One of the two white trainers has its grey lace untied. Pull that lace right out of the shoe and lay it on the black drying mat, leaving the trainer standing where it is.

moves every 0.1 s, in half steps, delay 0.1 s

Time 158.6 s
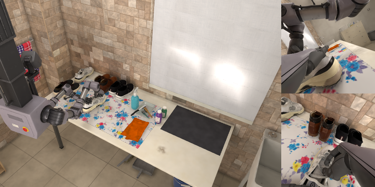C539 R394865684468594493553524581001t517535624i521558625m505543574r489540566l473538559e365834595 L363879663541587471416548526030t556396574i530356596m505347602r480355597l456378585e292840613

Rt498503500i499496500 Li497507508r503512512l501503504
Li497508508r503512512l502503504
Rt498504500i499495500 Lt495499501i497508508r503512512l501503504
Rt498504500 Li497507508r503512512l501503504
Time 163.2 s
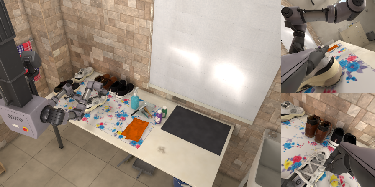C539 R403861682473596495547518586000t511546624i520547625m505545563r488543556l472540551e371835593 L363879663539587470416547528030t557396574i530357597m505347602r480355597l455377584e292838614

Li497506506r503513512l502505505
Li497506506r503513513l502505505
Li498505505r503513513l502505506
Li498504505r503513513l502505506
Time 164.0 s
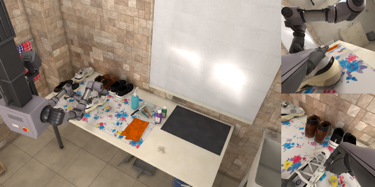C539 R403861682473596496548517586000t511546624i520547625m505545563r488543556l472540551e370836593 L363879663539587470416547528029t556396574i530358598m505347602r480355597l456379586e292838614

R485500508511510495500t504497499i500502499r500499505l500499504 Li498504505r503513512l502503504
R483502506513510495500t503483501i502518502m500499506r500497509l501497508 Li497505506r503513512l502503504
R484506502513508493500t503482501i502517501m500499509r500499507 Li497505506r503513512l502503504
R488506499511506495500t503482501i502519501m500499508r500499505l500499504 Li497505506r503513512l502503504
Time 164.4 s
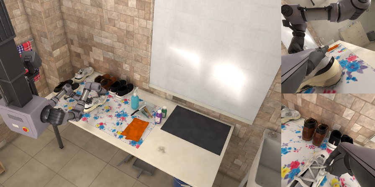C539 R401861685477597507556507583000t513538624i521555625m505544567r489541562l473538556e365838591 L363879663540587470416548527030t556396574i530356596m505347602r480356598l456378586e292839614

Rt502492500i501508500m500500506r500499503l500500502 Li497505505r503513512l502504504
R500494500507502495500t501497500i500503500r500499502 Li497505505r503513512l502503504
R506478505515500490500t500505500 Lt495498500i497505506r503512512l502503504
R502466498511502495500t500508500i500496500 Li498504505r503513512l502503504
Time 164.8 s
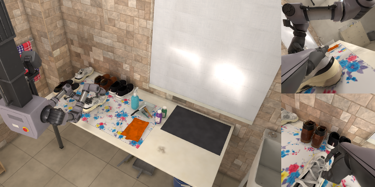C539 R401860686482597513557500582015t515526625i522567625m505544574r489540566l473537559e363840589 L363879663540587471416548527029t556396574i530358598m505347602r480355598l456378585e292839614

R500462486495508508500t500507500i500496500 Li498504505r503513512l502503504
R492464477484510516500t500505500i500496500 Li497505506r503513512l502503503
R487474472480508522500i500495500 Lt495499500i497505506r503512512l502503503
R486490476482506518500i500495500 Li497506506r503512512l502503504
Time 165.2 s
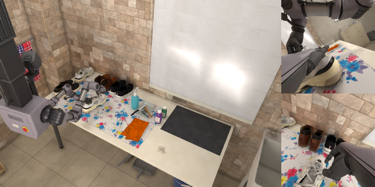C539 R401853684479597513561503579006t515533625i522563625m505544574r489540566l473537560e364838591 L363879663540587471416548527030t557396574i530356596m505347602r480356598l456377585e292839614

R491496487t500504499i500497499 Lt494498500i497506506r503513512l502504504
Rt500500499i500499500 Li497506506r503513512l502504504
R496502496 Lt496499500i497505505r503513512l502504504
Ri500500501 Lt494499500i497505506r503513512l502503504
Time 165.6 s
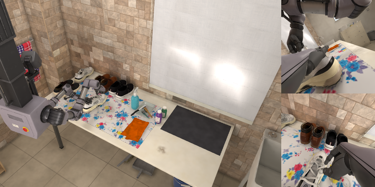C539 R400851681471596506562514577001t515536624i522559625m505544574r489540566l473537560e365836593 L363879663540587471416548527029t556396574i530358598m505347602r480355597l456379586e292839613

Ri500499500 Lt495499500i497505506r503513512l501502503
Rt500500501 Li497505506r503513512l502503504
R498504498 Li498504505r503513512l502503504
Li498504505r503513512l502503504
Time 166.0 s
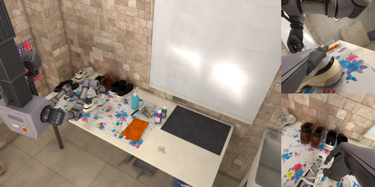C539 R400851681471596506562514577002t515534624i521559626m505544574r489540566l473537560e365836593 L363879663540587471416548527029t556397574i530358598m505347602r480355597l456378586e292839613

Li498504505r503513512l502503503
Li497505505r503513512l502503503
Li497505506r503513512l502503503
Li497505505r503513512l502503504
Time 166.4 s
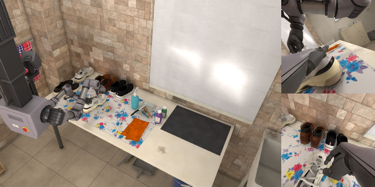C539 R400851681471596506562514577002t515534625i521559625m505544574r489540566l473537560e366836593 L363879663540587471416548527030t556397574i530357597m505347602r480356597l456379586e292839613

Lt495498501i497504505r503513513l502503504
R482518498498508504500 Li497505505r503513513l502503504
R462538498495518508500 Lt494498500i497504505r503513513l501502503
R454550497495522510500 Lt495499500i497504505r503513512l501502503
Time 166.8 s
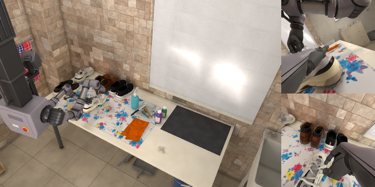C539 R398853682470595506565516574002t515534625i521559625m505544574r489540566l473537560e363836593 L363879663540587471416548527029t556397575i530357597m505347602r480355597l456378586e292840613

R458552497495522508500 Li497504505r503513513l502502503
R474544499498514504500 Lt495499500i497504505r503513513l502503504
R484542498498506502500 Lt496498500i497505505r503513512l502503504
R492532497 Lt495498500i497505506r503512511l502503504
